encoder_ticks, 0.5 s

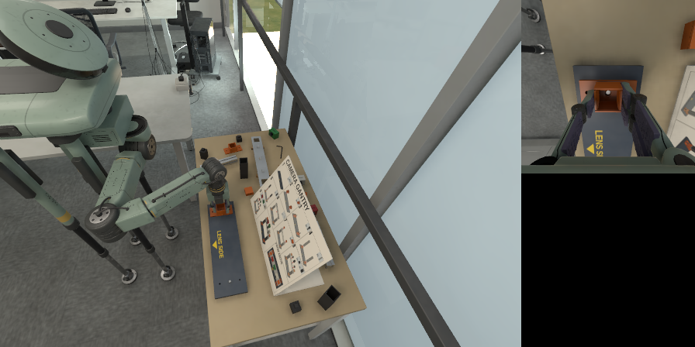R joints 99 92 -82 129 96 -94 117, 533 -208 44, 1 0 -100, 100 6 1, 38. Torso joints 621. Base. Camera 587 -794 939, 12 64 -76, 99 -14 4
3173,3096,1111,3516,3145,975,3380,38,621,0,0,2048

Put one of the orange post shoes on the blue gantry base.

3169,3099,1111,3514,3146,972,3383,51,621,0,0,2048
